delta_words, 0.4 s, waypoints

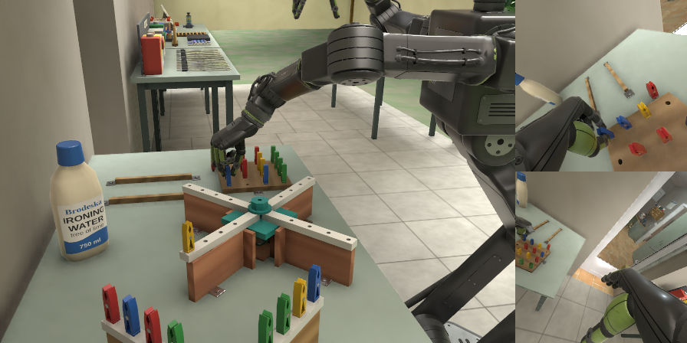R 175 81 1443, 0 100 0, -100 0 1, 96, tips 15 -12 123, 21 106 124, 4 106 125, -13 107 122, -28 104 102. L -71 414 1023, -1 100 0, 98 1 20, 0, tips 15 -35 124, 16 -57 125, 6 -44 73, -10 -41 65, -22 -39 58. Base. Camera 464, 0 38 93, 100 0 0

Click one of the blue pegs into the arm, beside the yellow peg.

R right 0t500500500 L up 28 near 14 cw 1t501484495i502515494m500500496r500500496l501500496 B500500500
